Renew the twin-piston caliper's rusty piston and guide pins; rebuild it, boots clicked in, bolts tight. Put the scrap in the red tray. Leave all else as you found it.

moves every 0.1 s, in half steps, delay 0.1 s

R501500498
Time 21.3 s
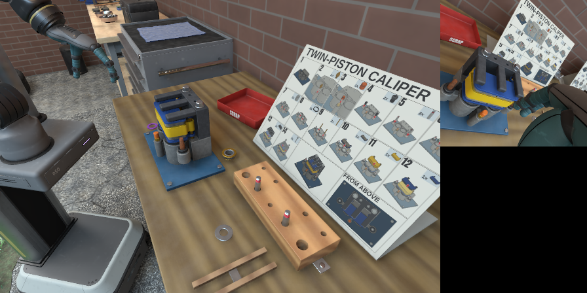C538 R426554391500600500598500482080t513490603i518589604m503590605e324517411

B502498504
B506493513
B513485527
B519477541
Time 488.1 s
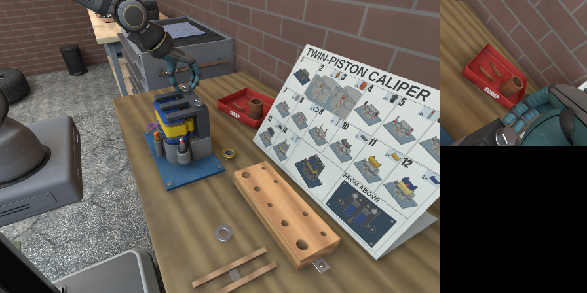C538 R474570409499600499582501557029t513518604i520560605m506560605e395484360

R504498502503394499500
R505496503503374499500
R505496503504358500500
R504496502504348500500
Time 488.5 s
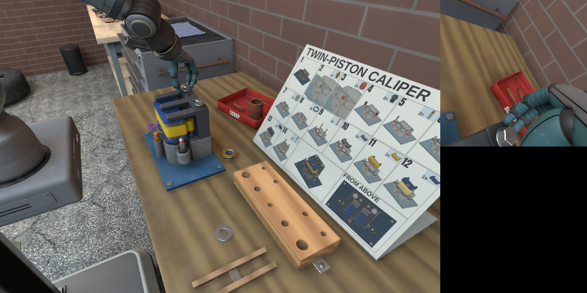C538 R474570409499600498541502591029t513518604i520560605m506560605e404486360

R502498501504344500500
R501500498502342501500
R499500497500342500500
R499500497500344500500
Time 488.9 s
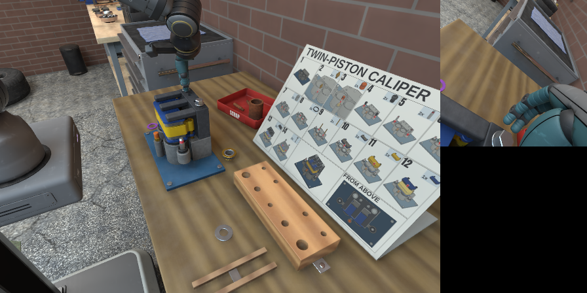C538 R474570410501600500462500593029t513518604i520560605m506560605e421495364

R500500496500344500500
R502500496499344502500
R501500498499344502500
R501498498499366502500
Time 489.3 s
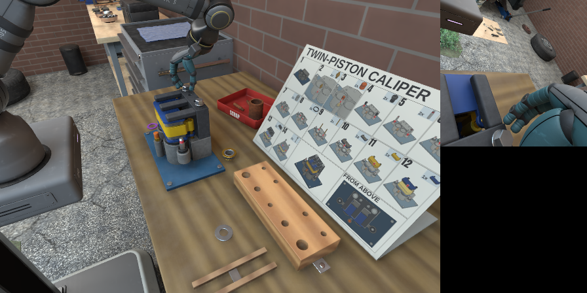C538 R474570410501600500406501535029t513518604i520560605m506560605e432508371

R500498500499408502500
hold
hold
hold
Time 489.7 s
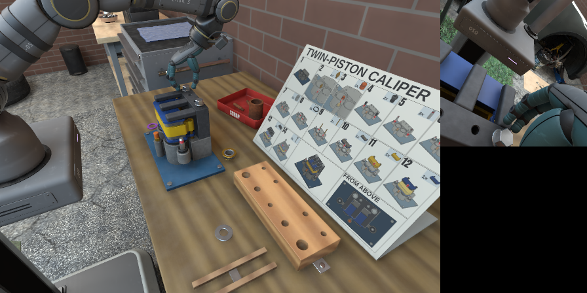C538 R474570410500600500401500487029t513518604i520560605m506560605e434513376

hold
hold
Rt500505500i500495500m500496500
hold
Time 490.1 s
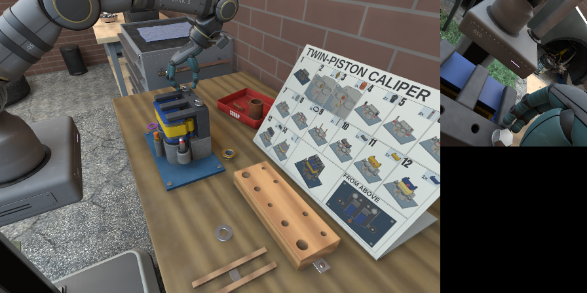C538 R474570410500600500401500486028t513519604i520560605m506559605e434513376

Ri500495500m500496500
Rt500504500i500495500m500496500
Rt500504500i500495500m500496500
Ri500495500m500496500
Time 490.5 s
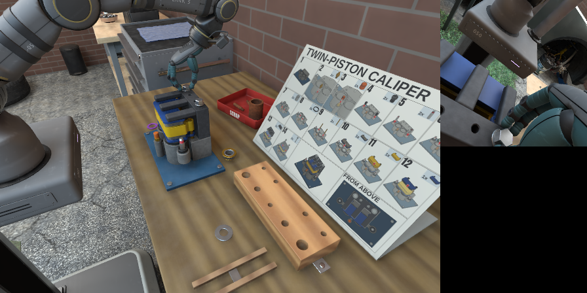C538 R474570410500600500401500486017t513524604i520553605m506554605e434513376

Rt500504500i500495500m500496500
Rt500499500i500499500m500496500
Rm500496501
Rt500504499i500497499m500499500
R501500498t501511497i499494498m499497498
Rt501515496i499492498m499495497
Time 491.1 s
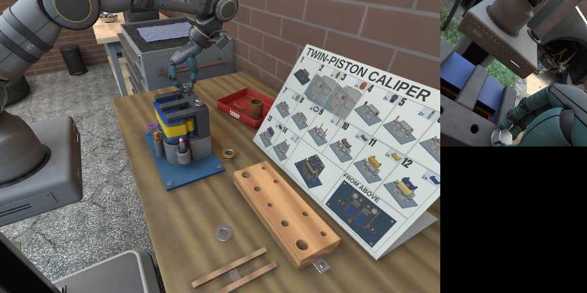C538 R474570410500600500401500486013t513525604i520551606m506551606e434513376

R501500498500520500500
R501500498500562500500m500494497
R500500500500606500500
R500500500500638500500i498493497e463430446
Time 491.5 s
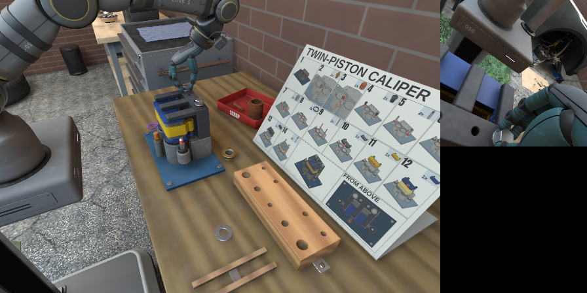C538 R475570410500600500400500508011t512527604i520550606m505551605e434511373

R500498500502652501500t502514496i498492497m500493497
R500498500502656501500t502516495m499492496
R501498498502658501500t503517494i498491497
R501498498502658501500
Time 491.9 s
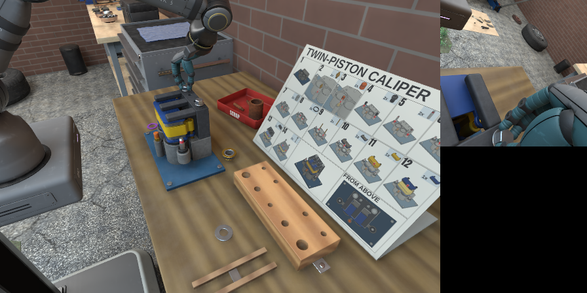C538 R474570410501600500436500577011t512526604i520549605m505551605e425498365

R501498498502658501500
R500498500500656500500
R498498499500654500500
R499500497500648500500
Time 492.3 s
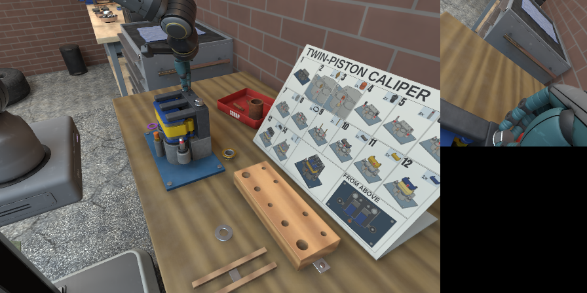C538 R475570410500600499513501599010t512527604i520549605m504551605e409488360

R499500497500638500500
R499500497500618500500
R499500497501598498500
R498500499503582499500
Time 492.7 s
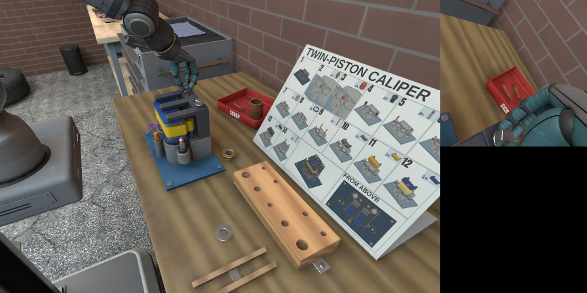C538 R474570409499600499572501570010t512528604i520549606m504552606e397484359

R498500499501574498500
R499500502500574500500e482502518
R499500502500578500500t502514495i498489496
R499500502498582499500e487506538
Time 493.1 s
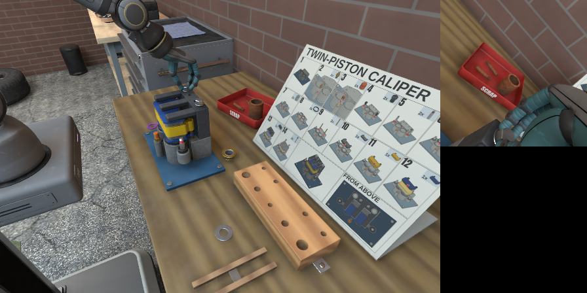C538 R474570409499600501593501536010t512529604i520550606m504553606e394484360

R500500500496588498500
R500500500496606498500
R503500499496628498500
R501500498496644498500m500489495
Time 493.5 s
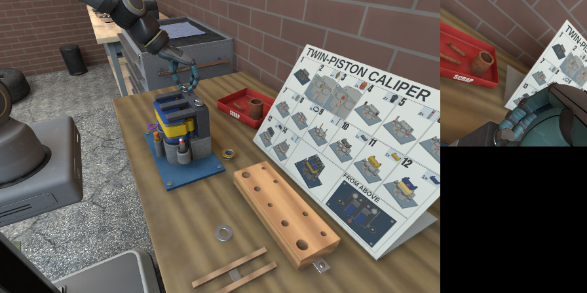C538 R474570410499600502599501485009t513529604i520550606m504553606e393486368

R501500498496654498500
R500500500496656500500
R498500499497656501500
R498500499497656501500
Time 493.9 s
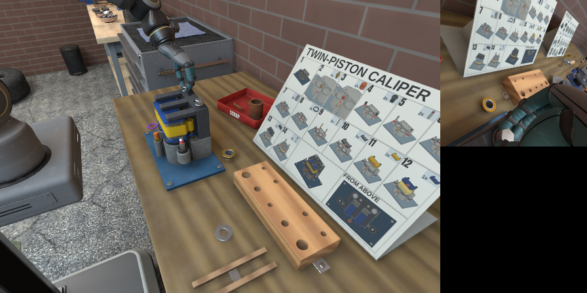C538 R475570410500600501558500418009t513528604i520549605m504551606e398494386

R498500499499656502500
R498500499499656502500
R498500499499644502500
R498500499499604502500
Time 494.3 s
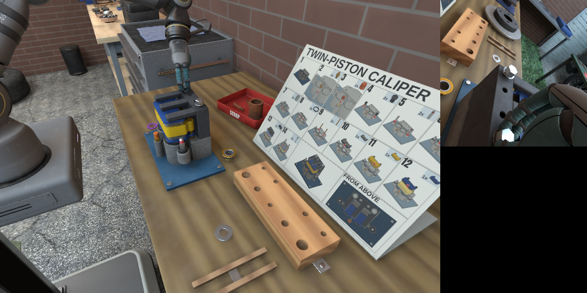C538 R475570410501600500480500402009t513528604i520549605m504551606e411508397

R498500499499560502500
hold
hold
Rt500514496i498491497m501492496
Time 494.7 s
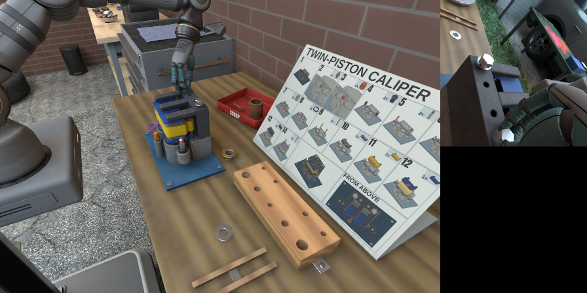C538 R475571410500600499455499411009t513528604i520549605m504551606e416513397

Rt500515495i498490496m501491496
Rt500511497i499493497m500494497
Rt500503499i499498499m499498499
Rt500499500i500501500m499500500
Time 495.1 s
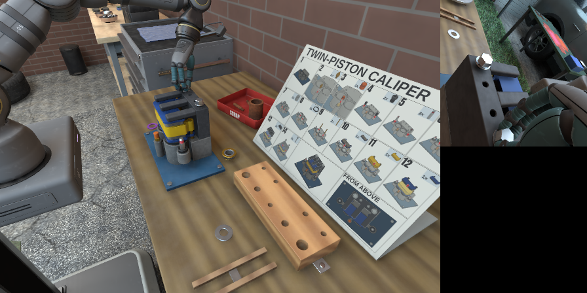C538 R475571410500600499455499411010t513527604i520549605m505551606e416513397

Rt500499500i499502500m499502500
Rt500498500i500502500m500503500
Rt500498500i499502500m500503500
Rt500494500i500508500m500506500
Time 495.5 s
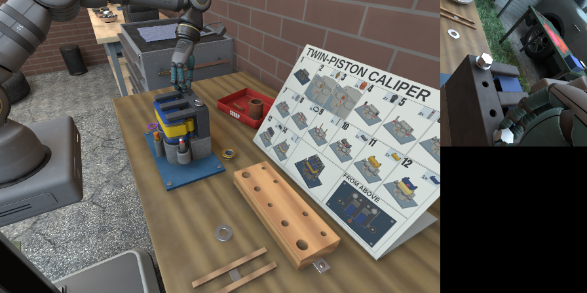C538 R474571410500600499455499411016t513525604i520552606m504554606e416513397

Rt500492500i499510500m500507500
Rt500494500i500509499m501505500
R501498498t500497500i500504500
Ri501500500
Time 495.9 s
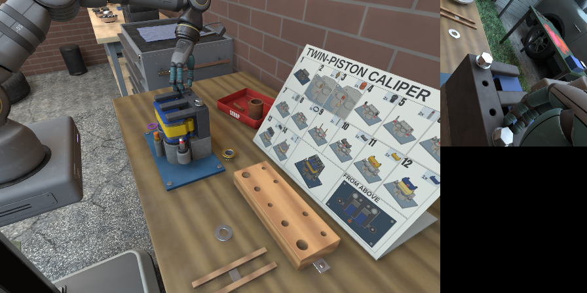C538 R474570410500600499455499411030t513518604i520562605m505560606e416513397

Ri500499500
R501498498501490498500
R501500498501448498500i500499500
R501500498501402498500
R500498500500364500500
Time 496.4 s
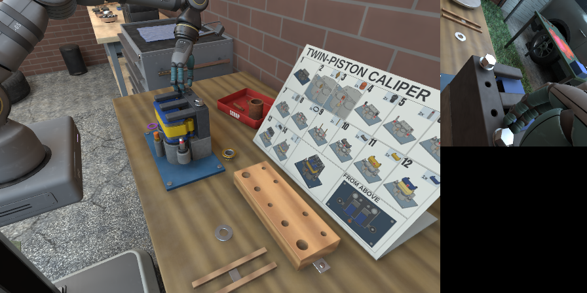C538 R475571410501600500472500404029t513518604i520560605m505560606e412510397

R498498499499346502500
R499498497499338502500
R499500497497336501500
R500500500498334499500
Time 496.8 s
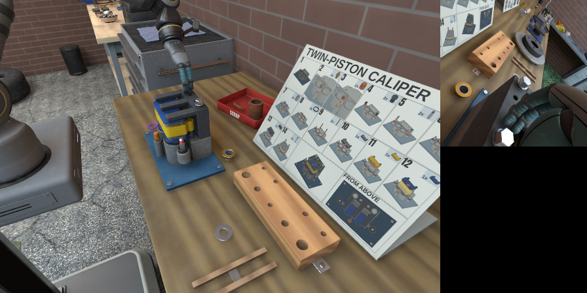C538 R475570409500600500550500414029t513518604i520560605m505560606e399496388

R499500502500334500500
R498500504500334500500
R497500501500342500500
R497500501501364498500
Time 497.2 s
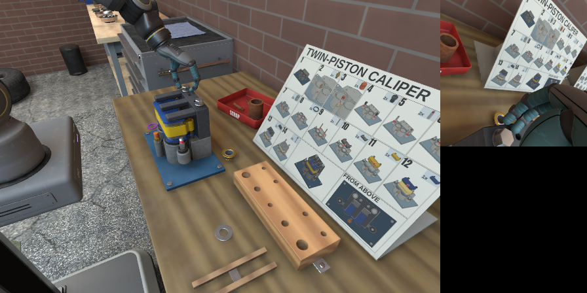C538 R475571409499600500598501482029t513518604i520560605m505560606e394486370

R497500501501390498500
R500498500501410498500
R503498499501422498500m500501500
R504498497500424500500
